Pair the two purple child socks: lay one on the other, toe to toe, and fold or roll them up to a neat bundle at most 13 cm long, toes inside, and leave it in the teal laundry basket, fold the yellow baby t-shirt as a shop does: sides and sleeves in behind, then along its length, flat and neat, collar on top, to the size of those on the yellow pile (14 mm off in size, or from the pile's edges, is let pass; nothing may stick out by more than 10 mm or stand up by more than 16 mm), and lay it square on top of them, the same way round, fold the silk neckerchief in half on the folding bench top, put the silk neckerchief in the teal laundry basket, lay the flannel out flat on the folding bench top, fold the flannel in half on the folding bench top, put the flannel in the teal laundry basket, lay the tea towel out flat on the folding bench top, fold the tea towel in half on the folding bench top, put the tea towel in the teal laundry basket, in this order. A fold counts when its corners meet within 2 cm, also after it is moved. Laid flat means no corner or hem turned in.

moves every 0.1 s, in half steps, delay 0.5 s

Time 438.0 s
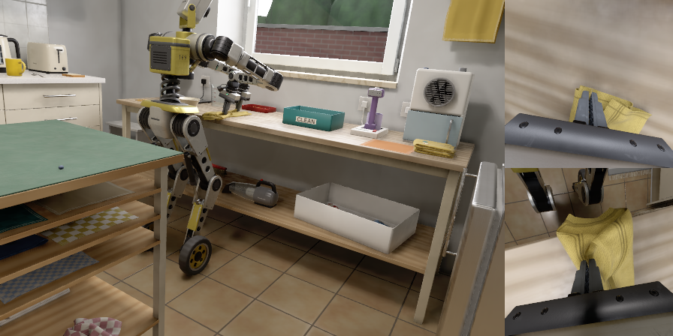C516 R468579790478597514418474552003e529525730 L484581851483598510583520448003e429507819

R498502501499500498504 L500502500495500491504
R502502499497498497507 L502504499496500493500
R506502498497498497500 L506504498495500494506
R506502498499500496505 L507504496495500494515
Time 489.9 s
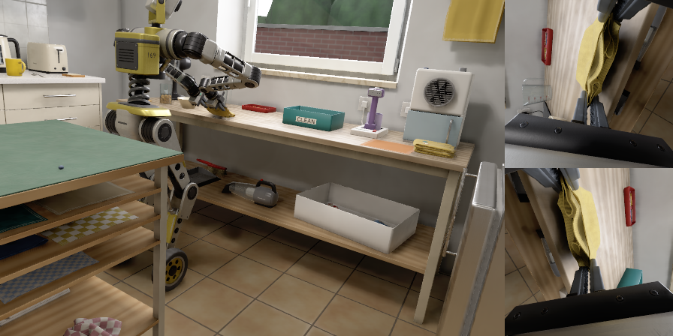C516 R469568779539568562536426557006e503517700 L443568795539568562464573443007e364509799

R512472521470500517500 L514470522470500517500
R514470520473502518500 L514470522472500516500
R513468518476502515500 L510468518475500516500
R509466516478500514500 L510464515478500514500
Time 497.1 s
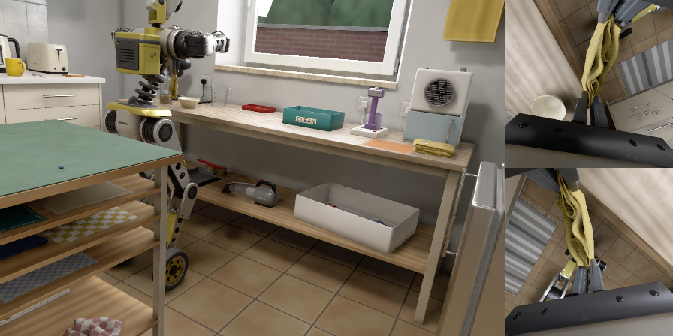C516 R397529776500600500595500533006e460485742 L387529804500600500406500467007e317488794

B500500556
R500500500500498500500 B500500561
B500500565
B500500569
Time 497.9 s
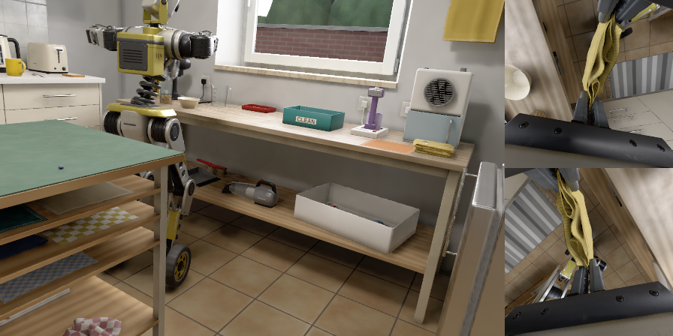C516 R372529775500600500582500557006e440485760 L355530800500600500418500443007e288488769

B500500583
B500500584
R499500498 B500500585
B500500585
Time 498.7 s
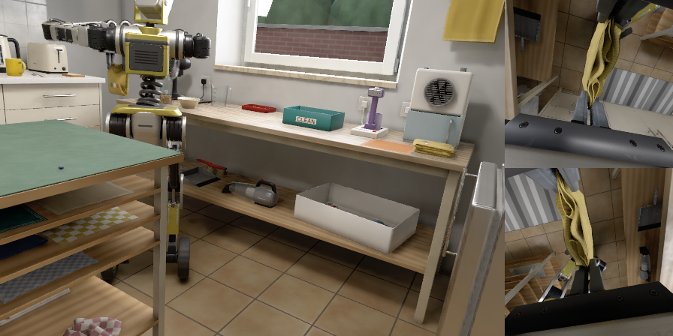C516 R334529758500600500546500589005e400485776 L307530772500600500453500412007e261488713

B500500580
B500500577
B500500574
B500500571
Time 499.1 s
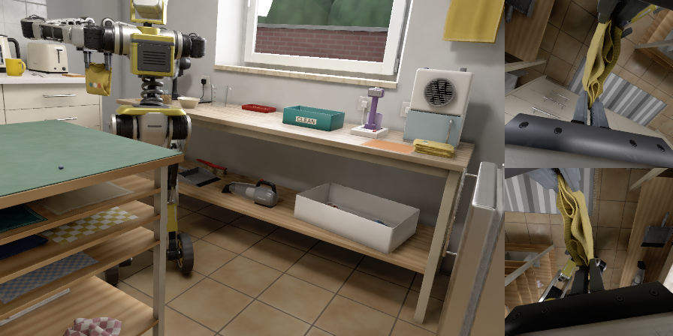C516 R317529742500600500522500597005e377485776 L288530749500600500478500403007e259488680

B500500567
B500500562
B500500558
R500500503 B500500553
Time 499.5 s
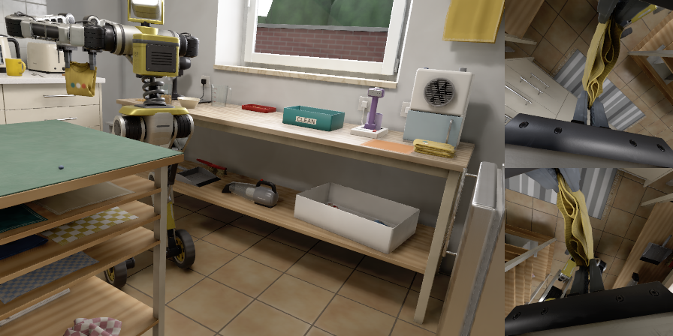C516 R306529724500600500499500600005e356485771 L276530723501600500501500400007e264488650

B500500548
L500500503 B500500542
B500500537
B500500531
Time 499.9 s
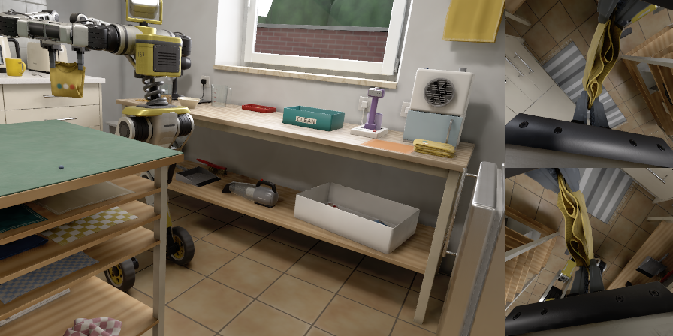C516 R301529707500600500479500598005e341485764 L271530701500600500521500402007e273488627

B500500525
B500500518
R501500502 L500500503498500501500 B500500511
B500500505
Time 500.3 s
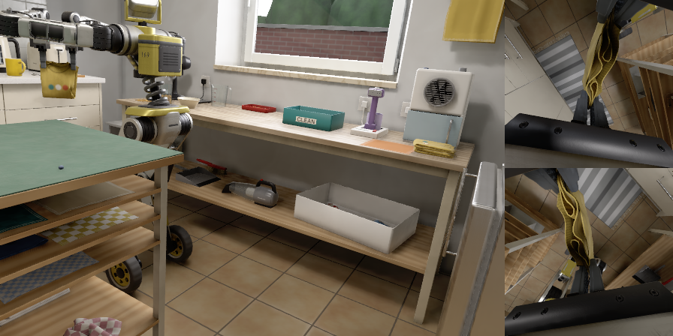C516 R298529695500600500466500594005e331485757 L270530685500600500534500406007e282488613

B498500501
B494500500
B488500500
L502498499 B483500500
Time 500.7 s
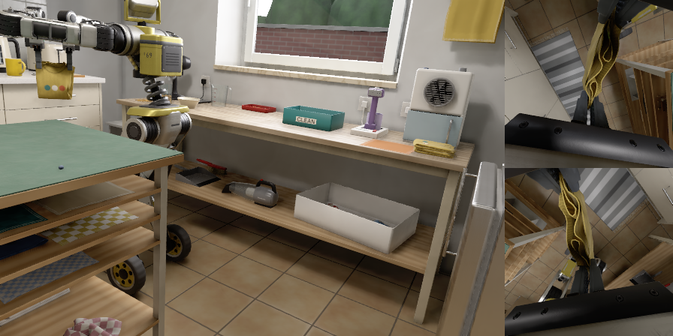C516 R298529689500600500459500591005e327485754 L271530676500600500541500409007e287488607

B477500500
B472500500
B467500500
B463500500
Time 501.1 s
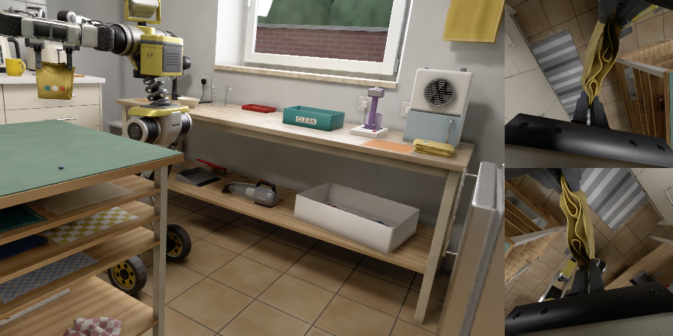C516 R300530688500600500459500591005e329486753 L272530676500600499541499409007e289488606

B458500500
B454500500
B450500500
B446500500
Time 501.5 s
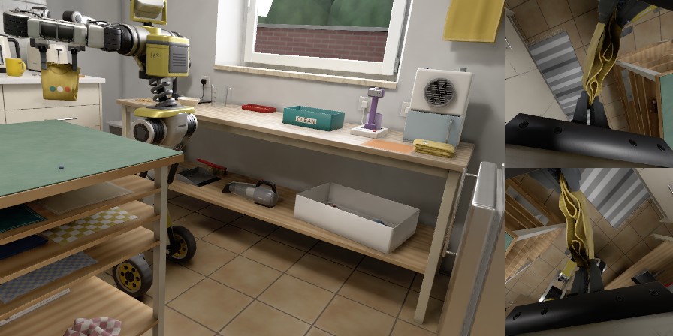C516 R309530683500600500459500591005e340486748 L282530671500600499541500409007e299488601

B442500500
B439500500
B436500500
B433500500
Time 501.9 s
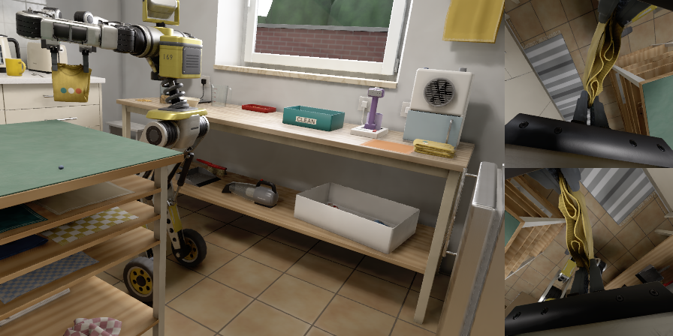C516 R326529675500600500459500591005e357486739 L298530663500600499541500409007e317488593

B431500500
B429500500
B428500500
B426500500
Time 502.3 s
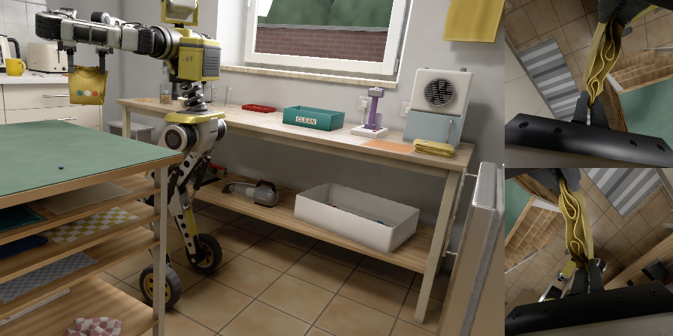C516 R349529664500600500459500591005e381485728 L321530652500600500541500409007e341488582

B426500500
B425500500
B425500500
B425500500
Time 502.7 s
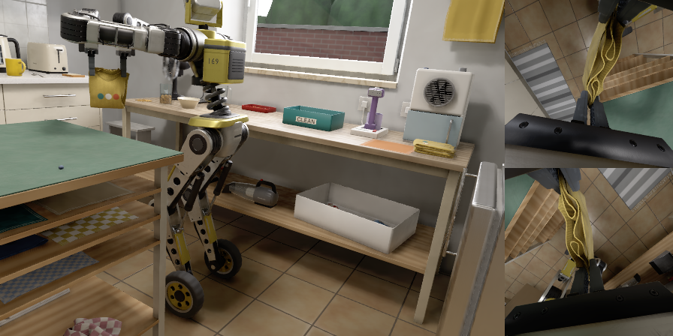C516 R376529651500600500459500591005e408485715 L349530639500600499541500409007e368488568

B427500500
B428500500
B429500500
B431500500
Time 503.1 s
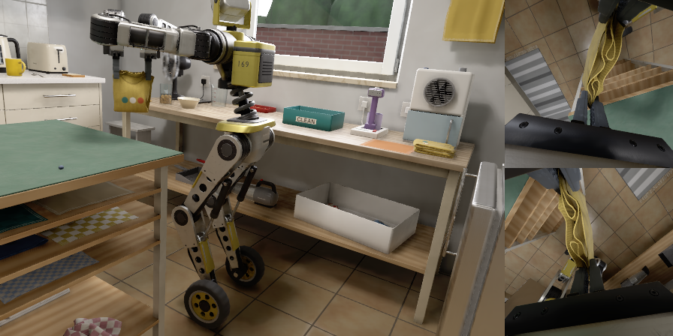C516 R406529637500600500459500591005e438485701 L378530625500600499541500409007e398488554

B433500500
B436500500
B438500500
B442500500
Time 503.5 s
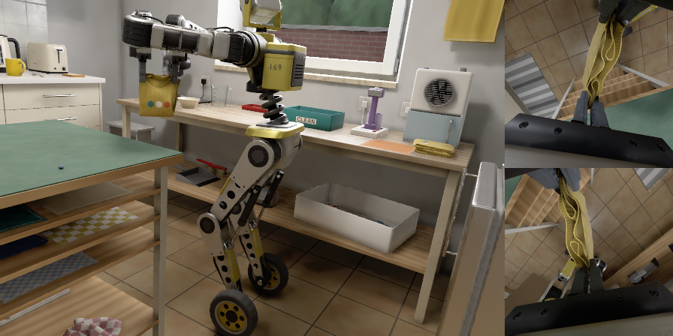C516 R434529624500600500459500591005e466485687 L406530611500600500541500409007e426488541

B445500500
B449500500
B454500500
B458500500
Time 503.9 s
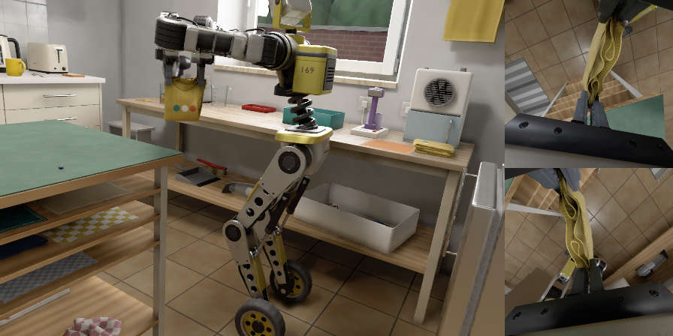C516 R460529611500600500459500591005e492485675 L432529599500600500541500409007e451488529

B462500500
B467500500
B472500500
B477500500
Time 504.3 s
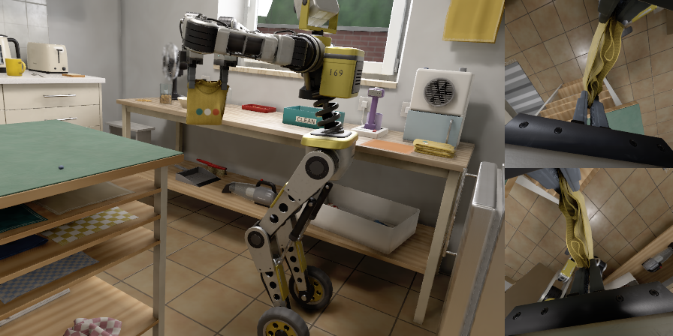C516 R481529601500600500459500591005e512485666 L454529589500600500541500409007e472488519

B483500500
B488500500
B493500500
hold
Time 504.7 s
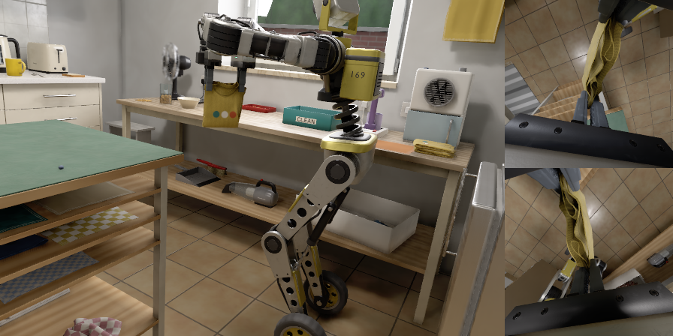C516 R495529594500600500459500591005e525485659 L468529582500600500541500409007e485488513

B500500497
B500500492
B500500487
B500500482
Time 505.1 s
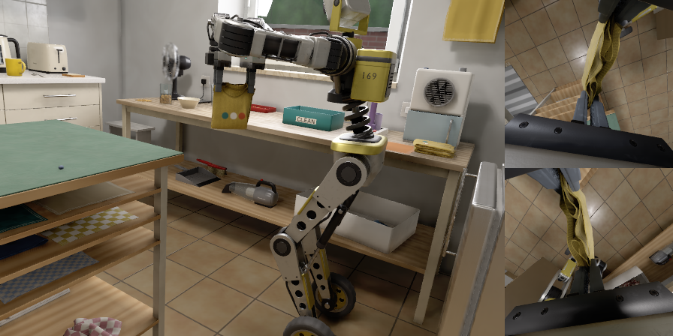C516 R502529591500600500459500591005e530485657 L474529579500600500541500409007e490488510

B500500477
B500500473
B500500469
R500500503 B500500464
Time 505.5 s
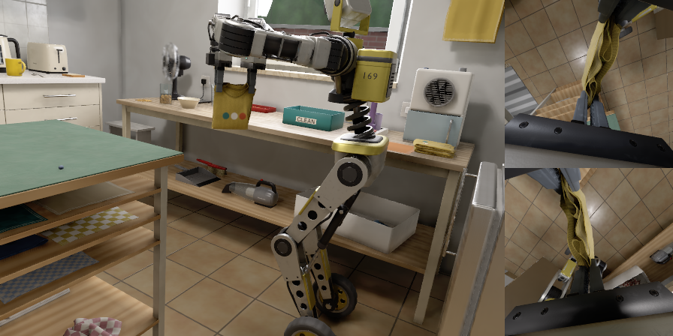C516 R502529593500600500461500592005e532485658 L474530581500600500539500408007e488488512

B500500459
L500500503 B500500455
B500500452
R500500500500502500500 B500500448
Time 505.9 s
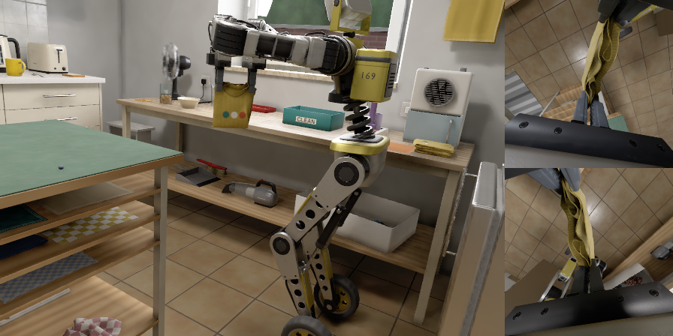C516 R502529599500600500467500594005e537485662 L473530589500600500533500406007e482488521

B500500444
B500500440
B500500436
B500500433
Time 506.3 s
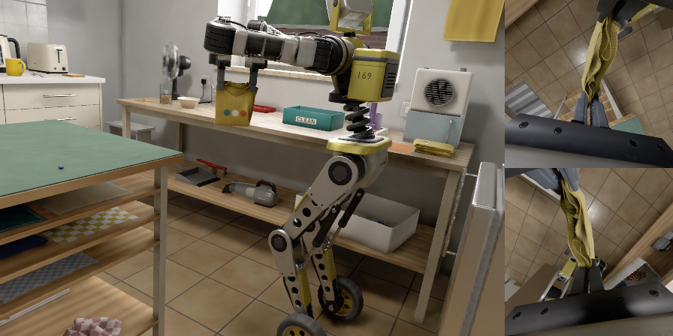C516 R504529611500600500479500598005e547486669 L474530604500600500521500402007e474488536

B500500430
B500500428
L501500502502502499500 B500500425
B500500423
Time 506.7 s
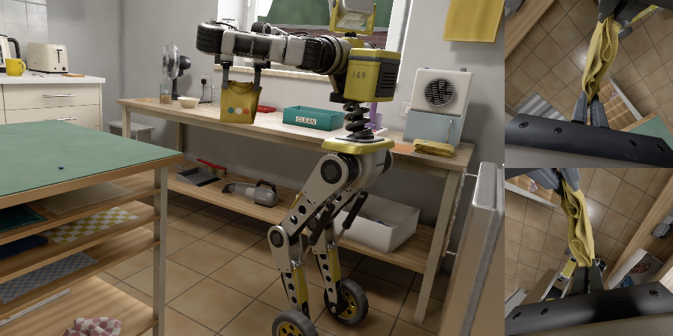C516 R509530625500600500497500600005e562486676 L479530624500600500504500400007e466488558

B500500421
B500500419
B500500417
B500500415
